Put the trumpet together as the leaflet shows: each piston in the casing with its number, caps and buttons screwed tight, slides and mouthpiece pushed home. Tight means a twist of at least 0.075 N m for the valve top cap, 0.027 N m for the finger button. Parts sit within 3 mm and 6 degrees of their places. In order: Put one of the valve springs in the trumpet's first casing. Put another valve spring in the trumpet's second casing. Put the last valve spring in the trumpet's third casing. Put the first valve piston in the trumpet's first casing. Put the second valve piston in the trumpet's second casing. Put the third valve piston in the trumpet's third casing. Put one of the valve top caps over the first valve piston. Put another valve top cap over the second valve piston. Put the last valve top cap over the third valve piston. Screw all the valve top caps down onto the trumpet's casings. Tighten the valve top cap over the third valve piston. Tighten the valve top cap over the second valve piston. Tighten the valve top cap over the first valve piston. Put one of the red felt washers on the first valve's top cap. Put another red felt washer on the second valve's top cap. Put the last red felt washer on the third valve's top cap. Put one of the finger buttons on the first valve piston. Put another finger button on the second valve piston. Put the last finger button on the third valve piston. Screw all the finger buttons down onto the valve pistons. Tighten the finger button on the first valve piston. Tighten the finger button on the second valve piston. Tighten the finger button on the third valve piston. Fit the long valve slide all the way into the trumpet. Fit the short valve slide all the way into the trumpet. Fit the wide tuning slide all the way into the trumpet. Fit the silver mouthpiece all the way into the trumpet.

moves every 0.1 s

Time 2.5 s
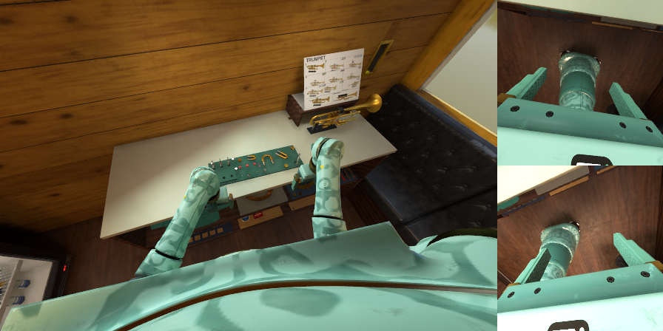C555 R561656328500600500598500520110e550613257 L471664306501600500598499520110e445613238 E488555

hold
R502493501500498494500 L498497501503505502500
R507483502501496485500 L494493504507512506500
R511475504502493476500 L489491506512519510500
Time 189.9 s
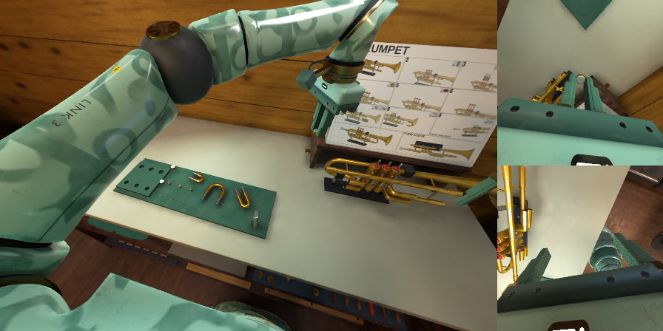C548 R607575273500600500526500403110e637540210 L546569332500600500477500597015e478522308 E515548

hold
hold
B500498500
B500491500
B500481500
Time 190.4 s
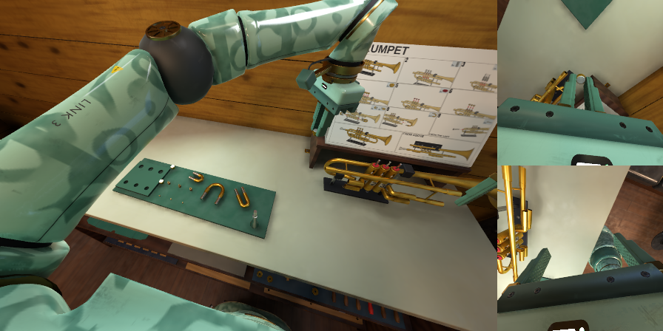C548 R607575273500600500526500403110e638540210 L546569332500600500477500597015e479522308 E515548

B501472500
B501464500
B501457500
B501454500
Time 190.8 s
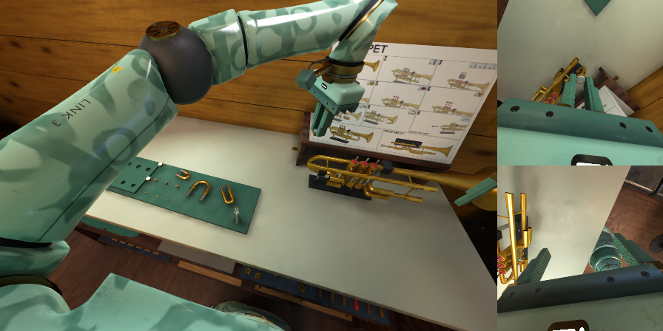C548 R607575273500600500526500403110e640540210 L546569332500600500477500597015e480522307 E515548

B501453500
B501454500
B501458500
B501463500
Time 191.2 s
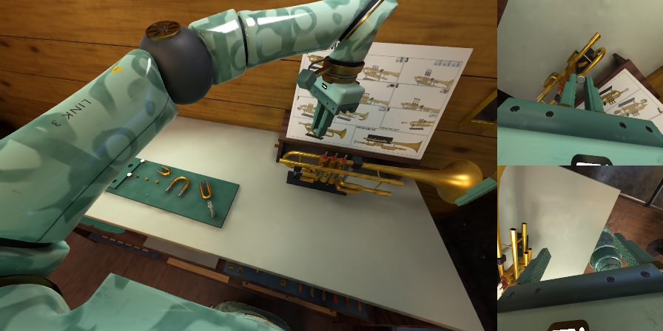C548 R607575273500600500526500403110e637540210 L546569332500600500477500597015e477522308 E515548

B500471500
B500480500
hold
hold
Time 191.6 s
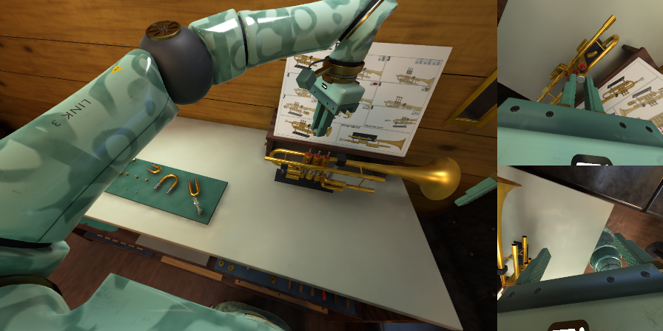C548 R606575273500600500526500403110e637540211 L546569333500600500477500597015e477522308 E515548

hold
hold
hold
hold
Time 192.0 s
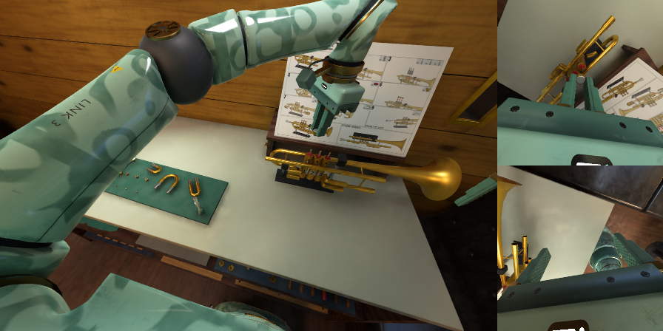C548 R607575273500600500526500403110e637540210 L546569332500600500477500597015e478522308 E515548

hold
L503510503
L507521506500501499500
L507527507
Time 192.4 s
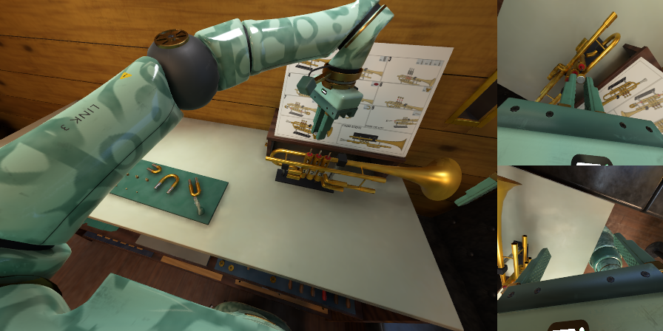C548 R607575273500600500526500403110e637540210 L548573334500600500478500598015e480525308 E515548

L505524506500501500500
L502514502
L501504500
hold
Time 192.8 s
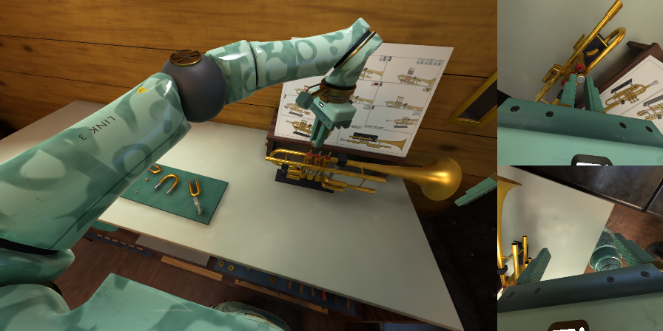C548 R607575273500600500526500403110e637540210 L549580335500600500479500598015e482529307 E515548

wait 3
L500499499
hold
L500499499
hold
hold
L498503498
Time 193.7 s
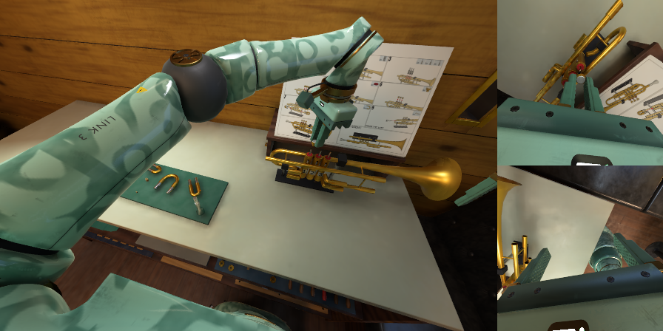C548 R607575273500600500526500403110e637540210 L549580335500600500479500598015e482529307 E515548

L497507497
L497506498
L498504499
L500504499
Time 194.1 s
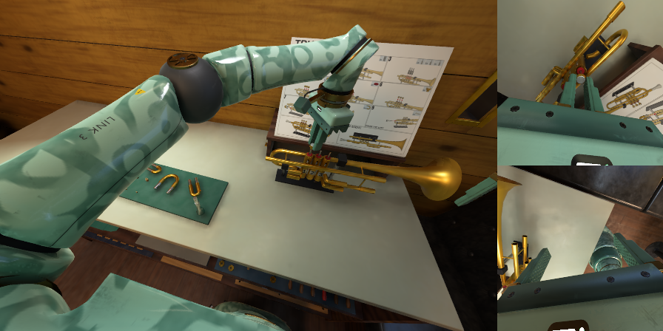C548 R607575273500600500526500403110e637540210 L548583334500600500479500598015e480531308 E515548

L500504500
L500504500
L500505499500504499500
L500505499500523500500
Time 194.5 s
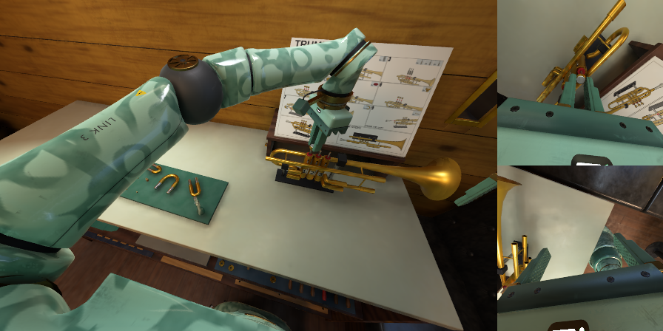C548 R607575273500600500526500403110e637540211 L549583334501600500485500599015e480531309 E515548

L499505499500542500500
L499504499500552500500
L499504498500550500500
L500504499500532500500
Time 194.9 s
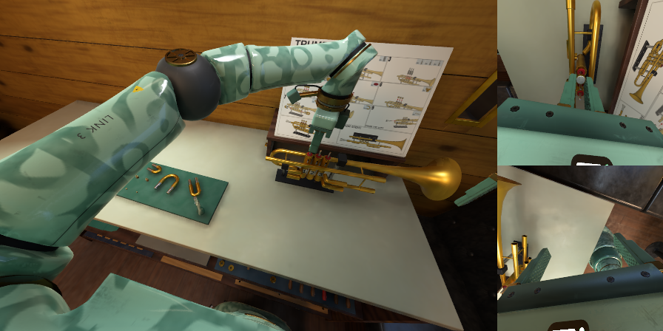C548 R607575273500600500526500403110e637540210 L548584334501600500552499586015e479529309 E515548

L500503500500512500500
hold
hold
L500501500499500500510
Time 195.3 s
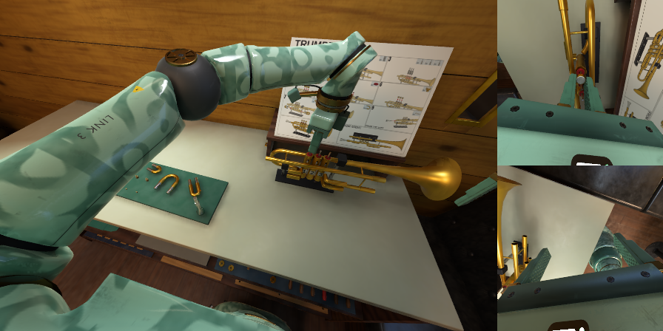C548 R607575273500600500526500403110e637540210 L548584334501600500556499583015e479529309 E515548

L500501500499500500509
hold
hold
L499497500
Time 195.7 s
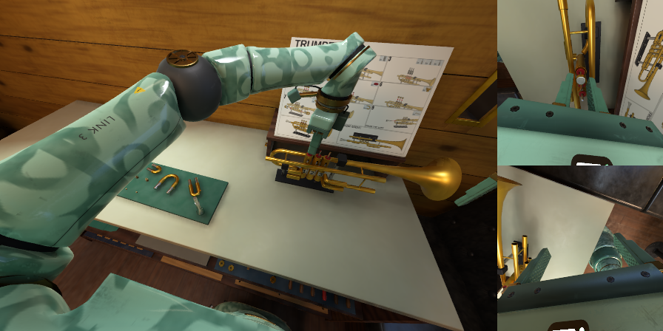C548 R607575273500600500526500403110e637540210 L548585334501600500556500583024e480530308 E515548

L499487500501499500500
L496479500500498500500
L477485503500495500500
L456497508500492500500e452498520
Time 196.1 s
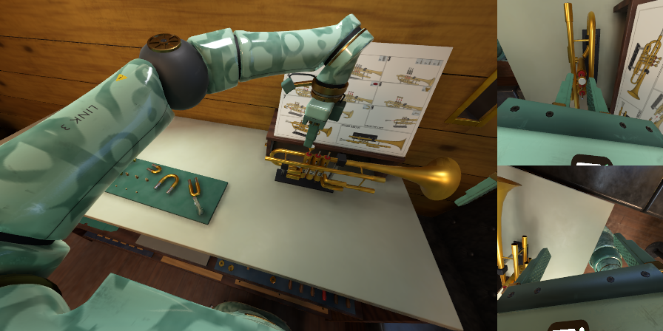C548 R607575273500600500526500403110e637540211 L542579335501600501552499586024e475526310 E515548

L442508512500492500500e440507522
L437514512499492500500
L438516511499491500500
L437517511499491500500
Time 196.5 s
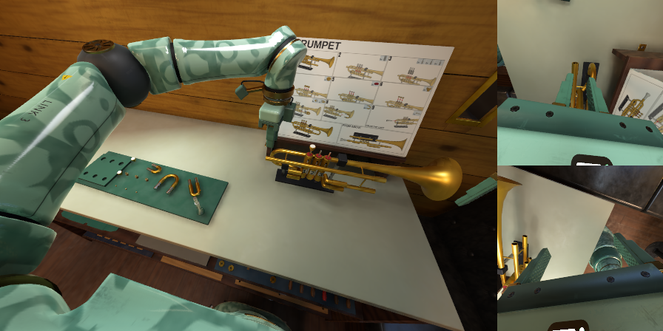C548 R607575273500600500526500403110e637540210 L516584341502600501540499592024e449529317 E515548

L437517511500491501500
L436517512500491501500
L437517512499492501500
L437517511499492501500
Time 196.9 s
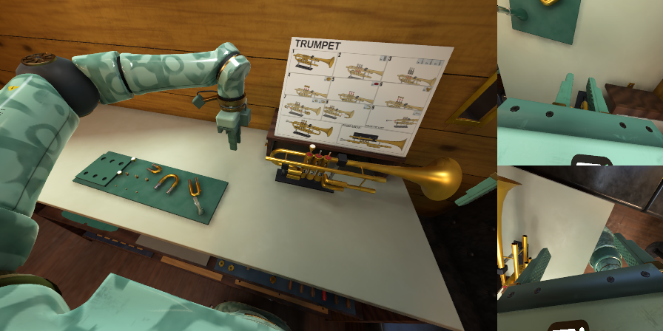C548 R607575273500600500526500403110e637540210 L489591346501600501528499596024e425533316 E515548

L437516511500491500500
L438516511500491500500
L438516512499492501500
L438516512499492501500
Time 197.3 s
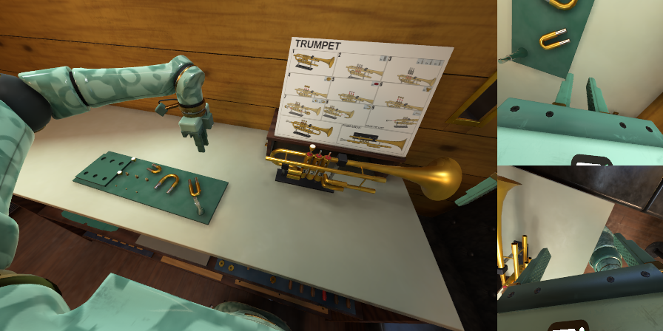C548 R607575273500600500526500403110e637540210 L462598352501600500516500599024e405536309 E515548

L438516512500491500500
L439516511500491500500
L438516511500492500500
L439515512500492501500
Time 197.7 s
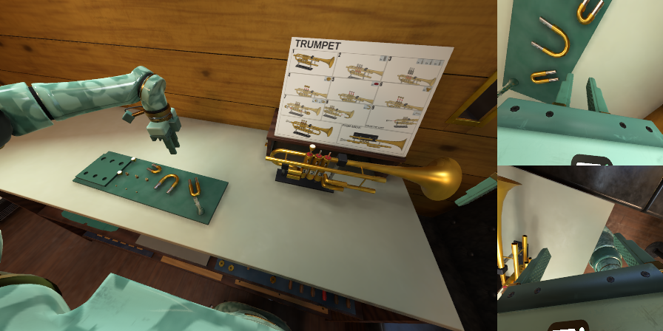C548 R607575273500600500526500403110e637540210 L439605357502600500504500600024e392540300 E515548

L439515512501491501500
L438516512501491501500
L438516512500492500500
L440515512500492500500
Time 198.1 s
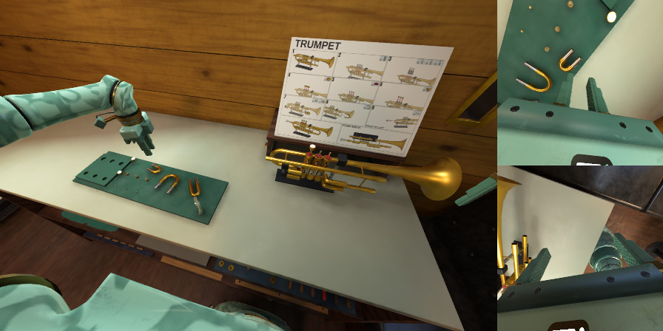C548 R607575273500600500526500403110e638540210 L409613363502600500490500600024e387543295 E515548

L439515512501491501500
L442515511501492501500
L458517508501494500500
L478518505
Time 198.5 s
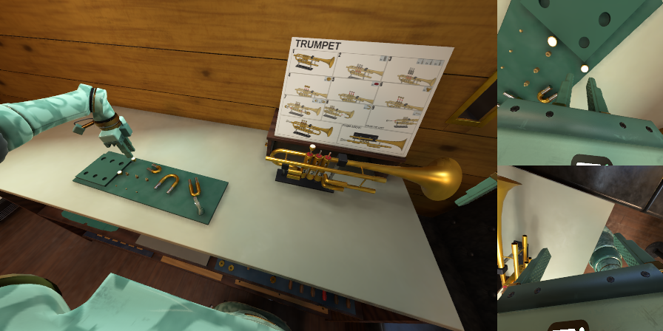C548 R607575273500600500526500403110e638540210 L389619367502600501480500598024e388546296 E515548

L492512503500499501500
L499503501
hold
hold
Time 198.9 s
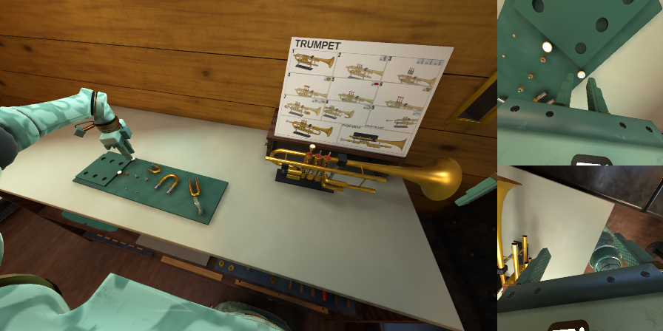C548 R607575273500600500526500403110e637540210 L386622368501600500479500598024e389548297 E515548

hold
hold
L501500501
hold
L501500500
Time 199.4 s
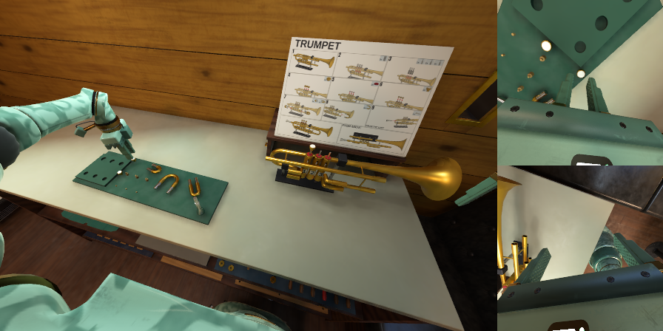C548 R607575273500600500526500403110e637540210 L387622368501600501480500598024e390548297 E515548

hold
hold
L498504500
L496509500
L497511500
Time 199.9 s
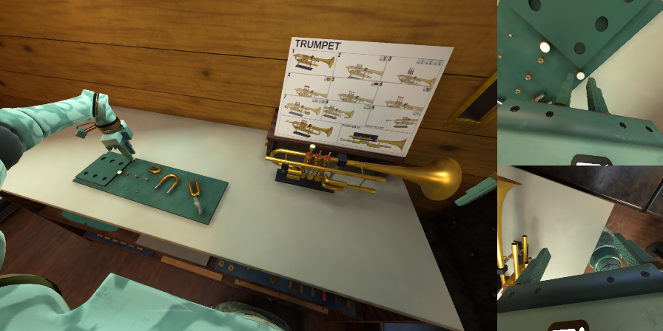C548 R607575273500600500526500403110e637540210 L386624368501600501479500598024e390549298 E515548

L499510500
L500508500
L501507499
L500504500
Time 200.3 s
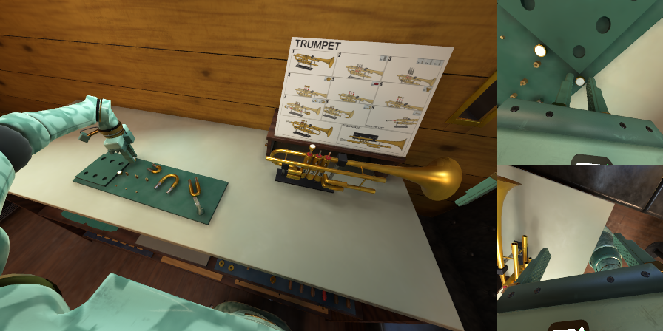C548 R607575273500600500526500403110e637540210 L386629368501600500479500598024e391551299 E515548

L499501500501500500486
hold
L500499499
hold
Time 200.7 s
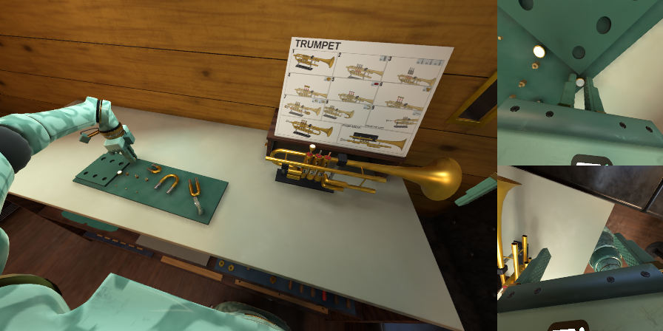C548 R607575273500600500526500403110e637540210 L386629368501600501479499598015e391551298 E515548

L501498500500500500494
L503490499500500500504
L509481497
L527479494
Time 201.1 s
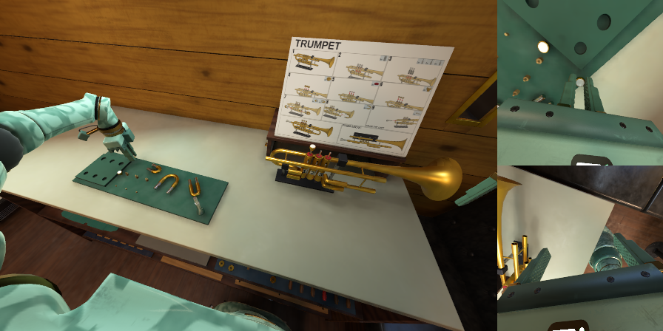C548 R607575273500600500526500403110e637540210 L388625368501600502480499598015e389549297 E515548

L546481491499500500500
L557482488
L559483488
L559483488
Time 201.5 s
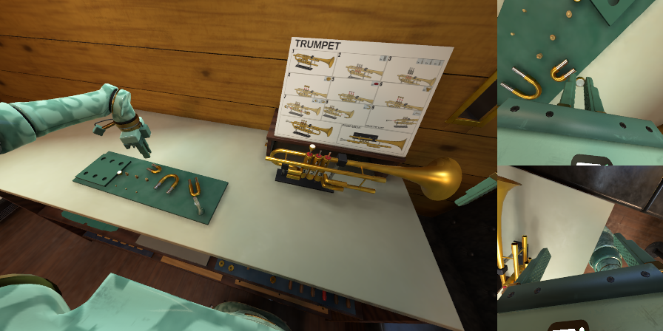C548 R607575273500600500526500403110e637540210 L410617363500600501480499598015e387545295 E515548

L560483488
L560483488
L560482488
L561482488
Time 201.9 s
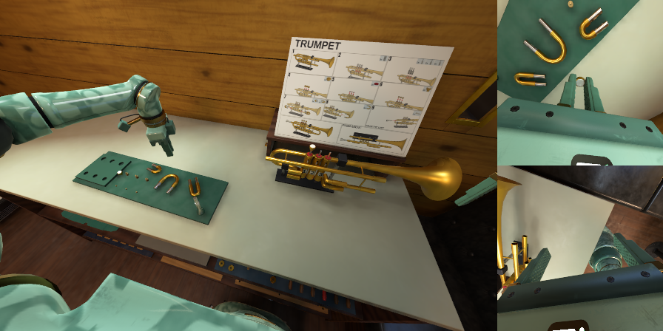C548 R607575273500600500526500403110e637540210 L436609358501600501480499598015e391543300 E515548

L560483488
L559483488
L560482488
L559482488
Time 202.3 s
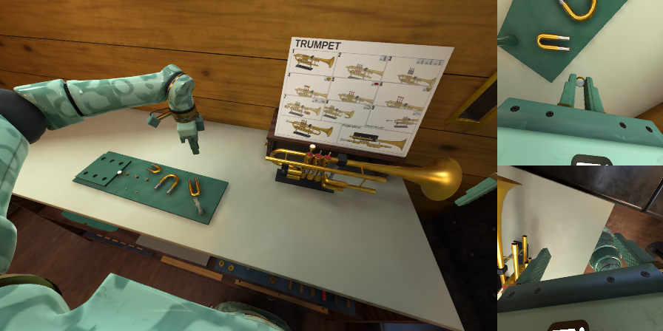C548 R607575273500600500526500403110e637540210 L458603353501600501480499598015e403540308 E515548

L559483488
L560483489
L559482489500499500500
L559482488
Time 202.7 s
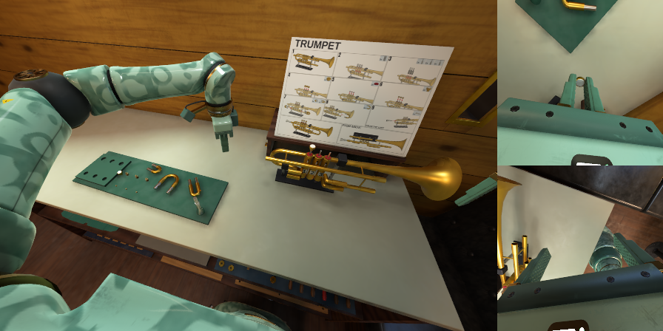C548 R607575273500600500526500403110e637540210 L487594347500600500479500598015e421537315 E515548

L559482488
L559482488
L560482488
L559482488
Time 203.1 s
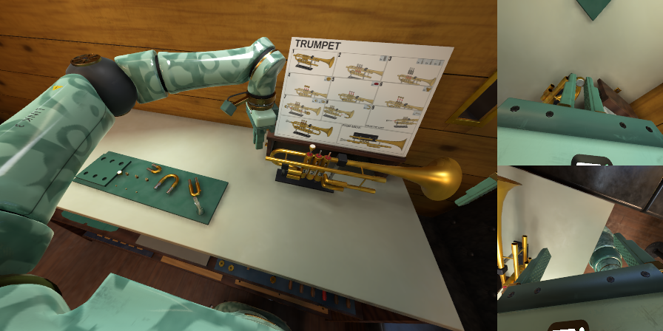C548 R607575273500600500526500403110e637540210 L513587342500600500479500598015e443533318 E515548

L559483488
L559482489
L559482489
L558484489
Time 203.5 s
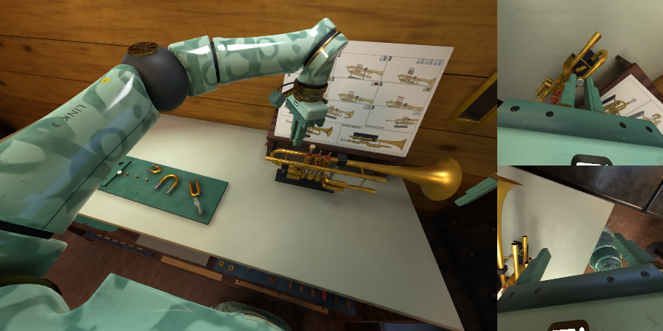C548 R607575273500600500526500403110e637540210 L535580337500600499479500598015e469528313 E515548

L555487490
L536501493
L516514497
L502514501
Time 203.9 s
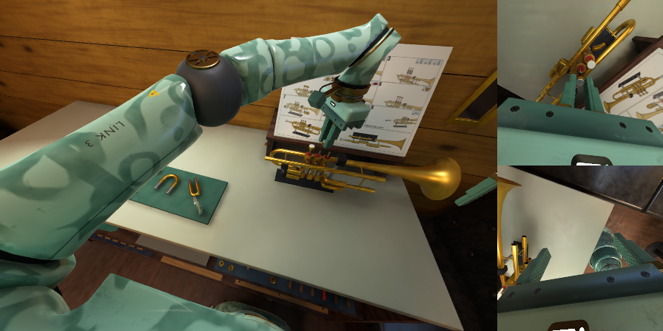C548 R606575273500600500526500403110e637540211 L554580333500600500479500598015e488529303 E515548

hold
hold
hold
hold
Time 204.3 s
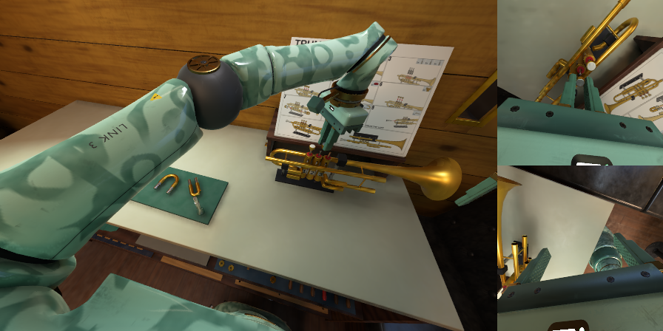C548 R607575273500600500526500403110e637540210 L554581333500600500479500598015e487530303 E515548

hold
L498499500
L498499500
hold
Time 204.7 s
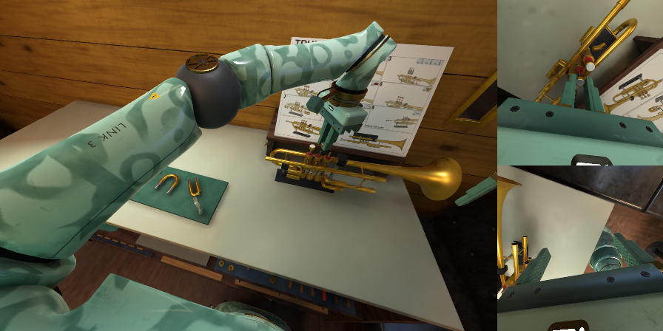C548 R607575273500600500526500403110e637540210 L554581333500600500479500598015e487530304 E515548

hold
hold
L499501499
L498503498
L498503498
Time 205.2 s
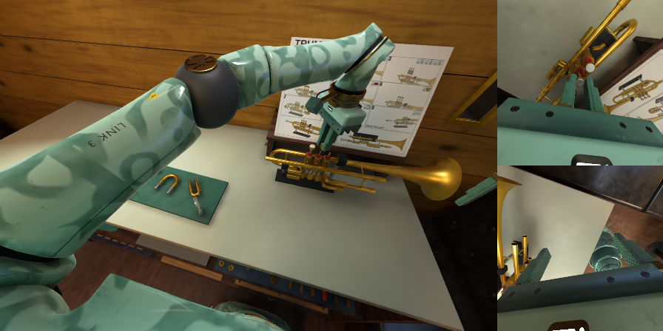C548 R607575273500600500526500403110e637540210 L554581333500600500479500598015e486530304 E515548

L499503499
L499503499
L499504499
L499504500
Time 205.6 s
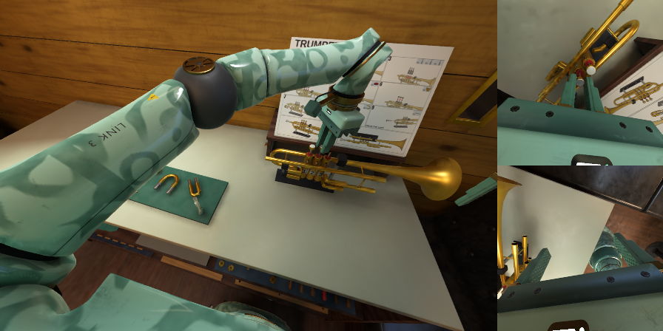C548 R607575273500600500526500403110e637540210 L553583333501600500479500598015e486531305 E515548

L500504500500504500500
L500502500500523500500
L500501499500542500500
L500501499500552500500
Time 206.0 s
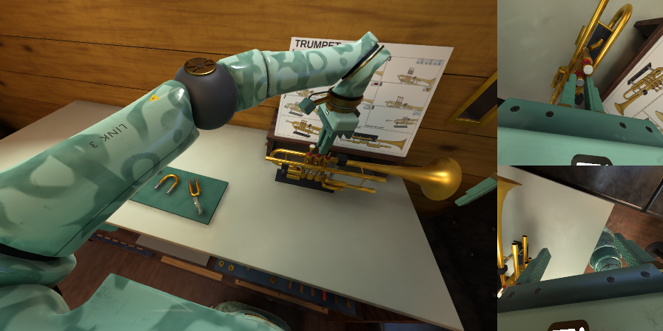C548 R607575273500600500526500403110e637540210 L553584333500600500502500600015e486531305 E515548

L499501500500549500500
L500501500500532500500
hold
L500501500500502500500
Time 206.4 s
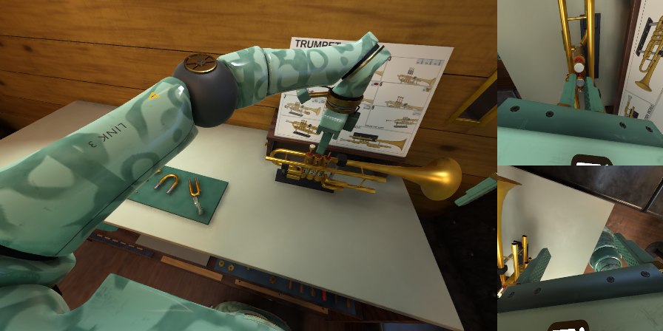C548 R607575273500600500526500403110e637540210 L554584333500600500556500583015e486530305 E515548

hold
hold
L499501500500500500510
L500501500500500500509
hold
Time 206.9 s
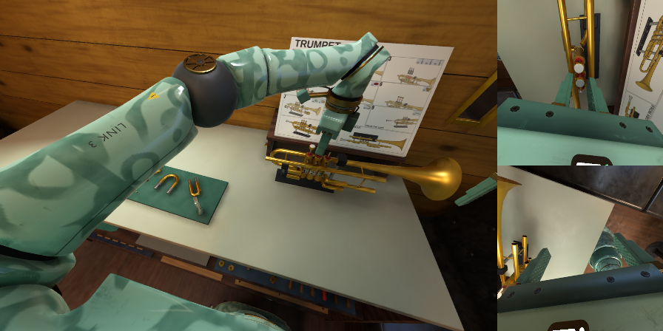C548 R607575273500600500526500403110e637540210 L553584333500600500556500583025e486530305 E515548

hold
L499497499
L499488499
L496480500500499500500
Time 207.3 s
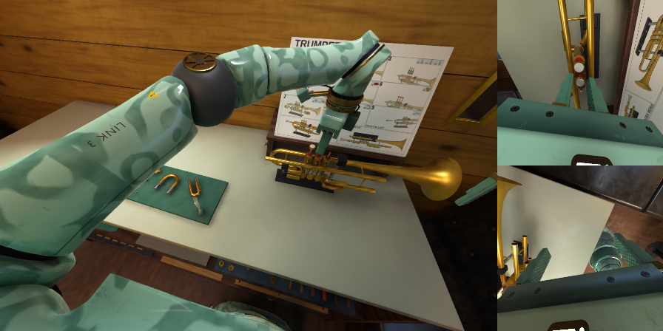C548 R607575273500600500526500403110e637540210 L553583333500600500556500583024e486529304 E515548

L479485501500498500503
L459495503500497500500e451497526
L444505505499497500500
L439512506499497500500
